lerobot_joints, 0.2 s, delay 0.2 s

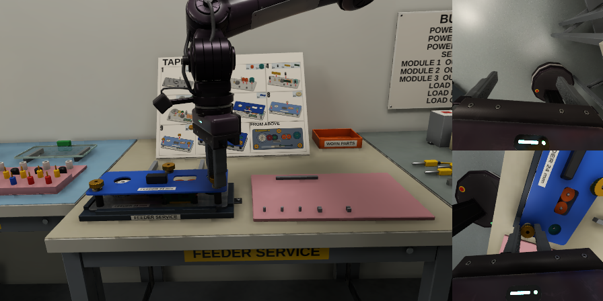R joints 44 38 -76 96 -75 -37 75, 379 -137 70, 0 0 -100, 89 -45 0, 24. L joints 74 58 -94 84 -71 -7 115, 486 356 158, 0 0 -100, 0 -100 0, 110. Torso joints 945. Base. Camera -14 278 307, 63 -71 -31, -76 -65 -4
{"right_j1.pos": 43.5, "right_j2.pos": 37.7, "right_j3.pos": -75.7, "right_j4.pos": 96.0, "right_j5.pos": -75.3, "right_j6.pos": -36.8, "right_j7.pos": 75.2, "right_grip.pos": 22, "left_j1.pos": 73.5, "left_j2.pos": 58.4, "left_j3.pos": -93.6, "left_j4.pos": 84.5, "left_j5.pos": -71.5, "left_j6.pos": -6.8, "left_j7.pos": 115.2, "left_grip.pos": 100, "t1.pos": 945.2, "forward.pos": 0.0, "left.pos": 0.0, "turn_left.pos": 0.0}

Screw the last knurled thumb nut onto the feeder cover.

{"right_j1.pos": 42.8, "right_j2.pos": 37.6, "right_j3.pos": -74.9, "right_j4.pos": 95.8, "right_j5.pos": -75.5, "right_j6.pos": -37.4, "right_j7.pos": 126.5, "right_grip.pos": 0, "left_j1.pos": 73.5, "left_j2.pos": 58.4, "left_j3.pos": -93.6, "left_j4.pos": 84.5, "left_j5.pos": -71.5, "left_j6.pos": -6.8, "left_j7.pos": 115.2, "left_grip.pos": 100, "t1.pos": 944.9, "forward.pos": -0.1, "left.pos": 0.0, "turn_left.pos": 0.0}
